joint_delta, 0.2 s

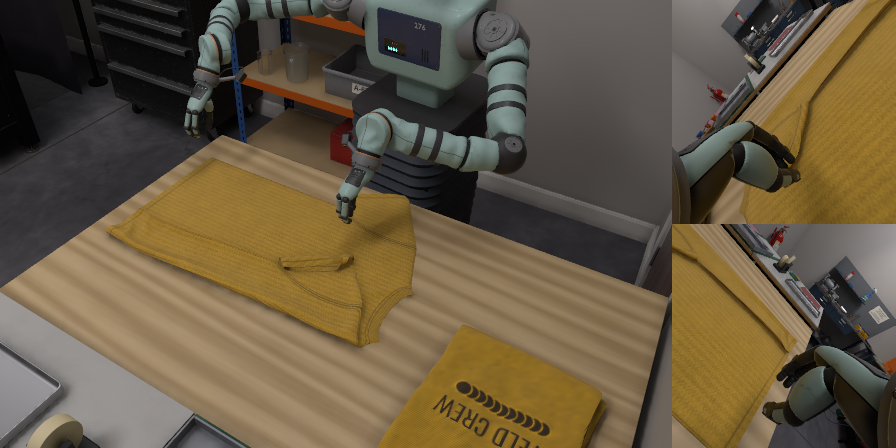R joints 51 75 -42 105 80 -70 58, 553 -321 131, 0 0 -100, 99 11 0, 30, tips 13 18 104, 17 61 105, 3 61 105. L joints 55 40 -45 104 63 -106 97, 558 140 84, 0 0 -100, -99 -11 0, 7, tips 13 -30 105, 17 -49 105, 3 -49 105. Torso joints 231. Base. Camera 1394 729 923, -61 -46 -65, -60 80 1

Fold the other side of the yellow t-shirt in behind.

R495501500501495506499506t500496500i500504500m500504500 L493507501521506487514508t500506500i500494500m500494500 B500500500
